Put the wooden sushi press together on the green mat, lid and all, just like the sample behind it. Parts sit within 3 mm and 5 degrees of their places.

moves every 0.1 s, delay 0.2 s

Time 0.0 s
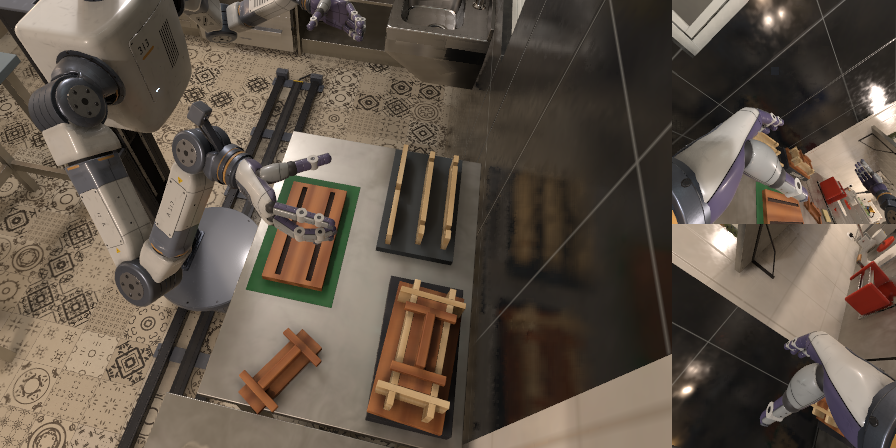C558 R496632348600496504504503400096t515488623i521606624m504606625r487607622l472604602e407702347 L501663491495494400400502505096t515512623i521394624m504394625r487393622l472396602e413712564

hold
B500500494
B500500480
B500500462
B500500447
B500500437
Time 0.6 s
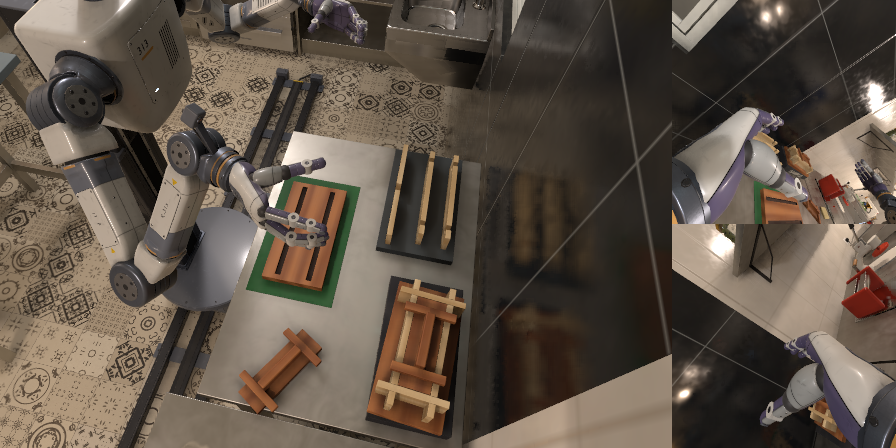C558 R492632344600496501501503400096t515488623i521606624m504606625r487607622l472604602e405702346 L502663487492494401400502508096t515512623i521394624m504394625r487393622l472396602e415712563

B500500435
B500500442
B500500456
B500500474
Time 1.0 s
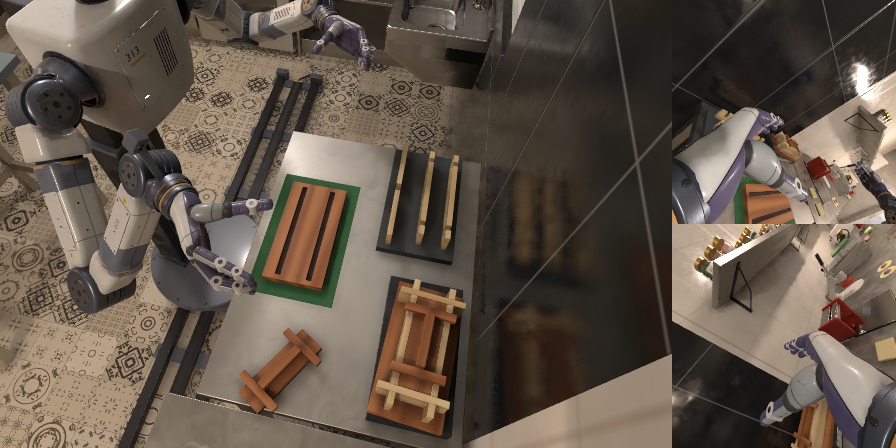C558 R469632325598496483483503401096t515488623i521606624m504606625r487607622l472604602e385702343 L504663463474494404403502526096t515512623i521394624m504394625r487393622l472396602e431712555

hold
hold
hold
hold
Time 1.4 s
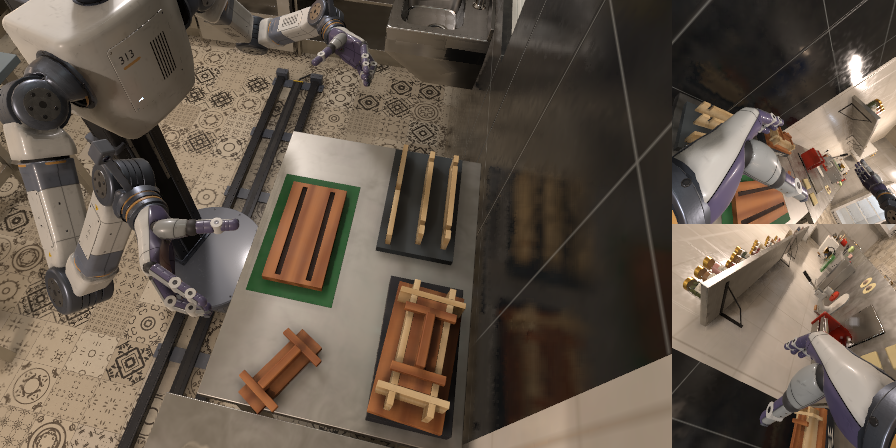C558 R460632319597496477477503403096t515488623i521606624m504606625r487607622l472604602e375702343 L504663455468494405405502532096t515512623i521394624m504394625r487393622l472396602e439712550

hold
L506504495503500499500t500496501i500504501m500505500r500505500l500503502
L513508490505499499500t500489501i500512501m500512500r500512500l500509505
L519513484508499498500i500514501m500512500r500512500
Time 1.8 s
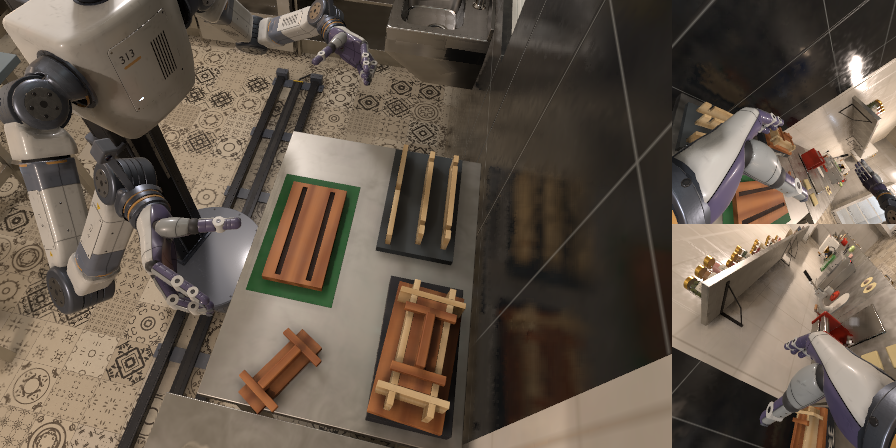C558 R460632319597496477477503403096t515488623i521606624m504606625r487607622l472604602e375702343 L504663455468494405405502532096t515512623i521395624m504394625r487393622l472396602e439712550

L522516481510499497500t500487500i500511500m500512500r500512500l501509504
L525517479511499497500t500488500i500511500m500512500r500512500l501510503
L527518478512498497500t500487500i500511500m500512500r500512500l500510502
L528519477513498497500t500487500i500511500m500512500r500512500l500513501
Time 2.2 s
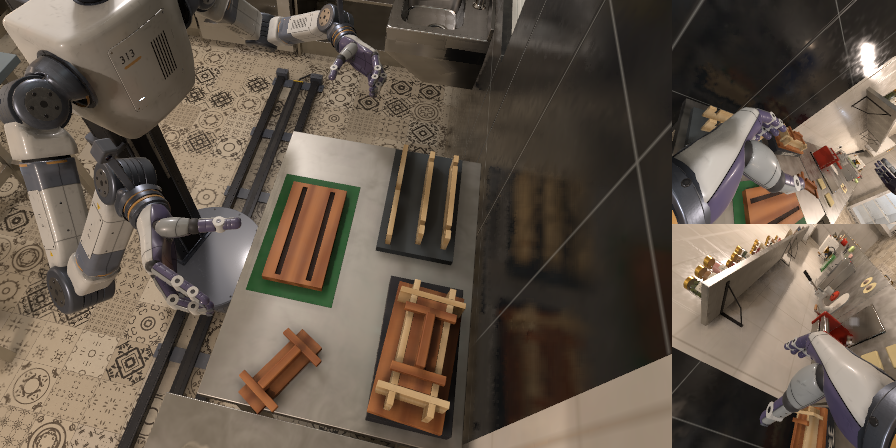C558 R460632319597496477477503403096t515488623i521606624m504606625r487607622l472604602e375702343 L511669449469506405405501531073t515497624i521410626m504409625r488409622l472407608e447709550

L528519476513498497500t500489500i500511500m500512500r500512500l500512500
L529519476513498497500t500490500i500512500m500512500r500512500l500511500
L528519476513498496500t500491500i500506500m500505500r500505500l500504500
L528519476513498496500t500498500i500505500m500505500r500505500l500505500
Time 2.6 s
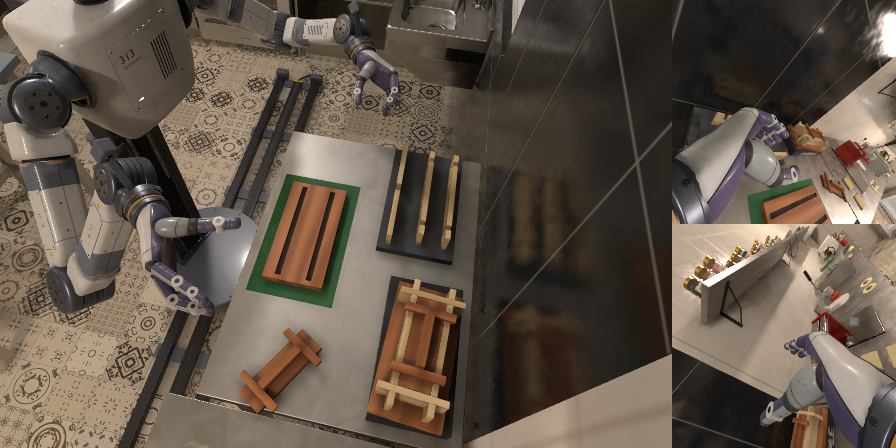C558 R460632319597496477477503403096t515488623i521606624m504606625r487607622l472604602e375702343 L523677440471523407404500529043t515482624i521425626m504425625r488424622l473423609e460705545

L528519475512498496500t500497500m500503500
L528520475512498497500t500499500m500501500
L528520476513498497500t500492499i500505499m500502500
L528519476513497497500t500497499i500502499
